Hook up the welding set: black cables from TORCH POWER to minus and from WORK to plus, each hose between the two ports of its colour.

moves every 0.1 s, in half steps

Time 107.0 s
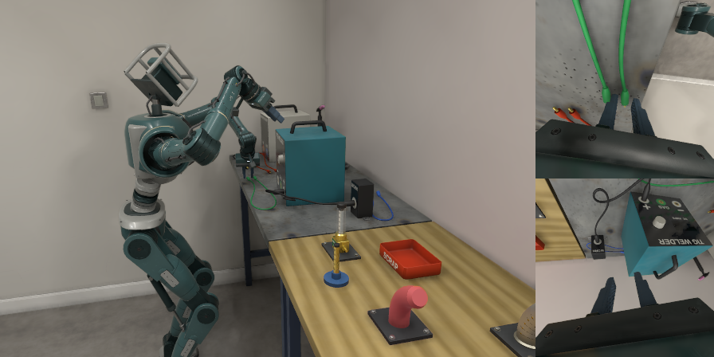C517 R507556607562571533453500588033e450559531 L470643718498591541400500495024e438562756

L501520506
hold
hold
L500504500498500500476
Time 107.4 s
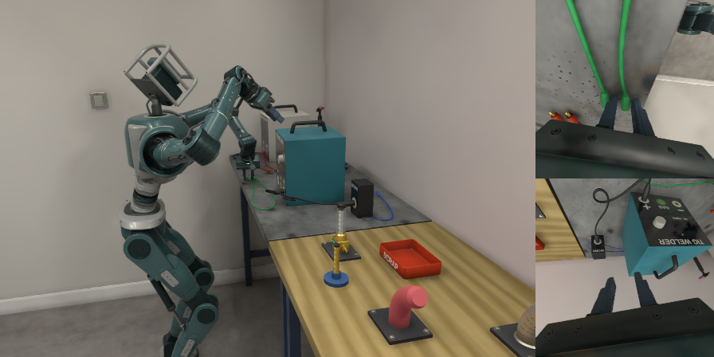C517 R507556607562571533453500588033e450559531 L471646719498591541400500495024e438563756

hold
L498502500500500502500
hold
hold
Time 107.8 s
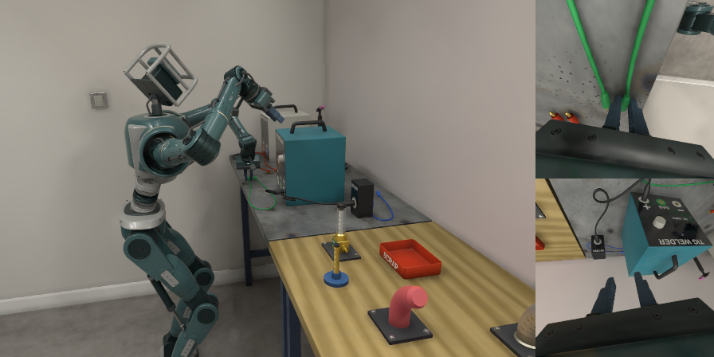C517 R507556607562571533453500588033e450559531 L471646719498591541400500495013e438563756

hold
R507498509500500500523 L498492500
R514498521502504502500 L498476496
R526500540506508503500 L501448492500502500500
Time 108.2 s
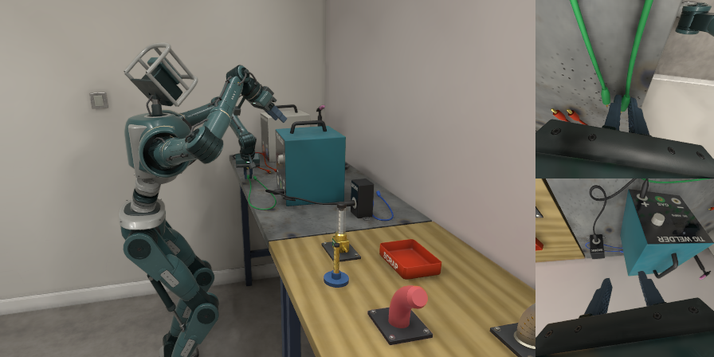C517 R509556610562571533455498589051e452558532 L470642718498591541400500495013e437562756

R538498559509512505500 L505428485500508500500
R550498573509514507500e550466559 L512426481500518500500
R555498583511516507500e551464569 L520438478500528500500e497462486
R557496587511516505500e550466575 L524454478500534500500
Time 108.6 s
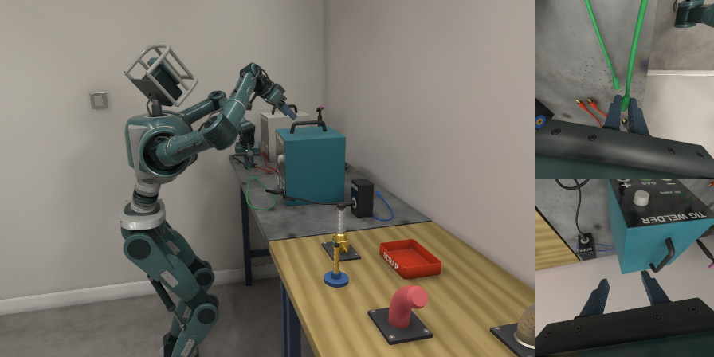C517 R520555626562572531465490593056e462552544 L474628714505591541401500511013e436554755

R559498589511516505500 L524466478500536500500
R559500589513516505500 L524478478500536500500
R557504589513516505500 L524482476500536500500
R557508587513516505500 L521486472502536500500
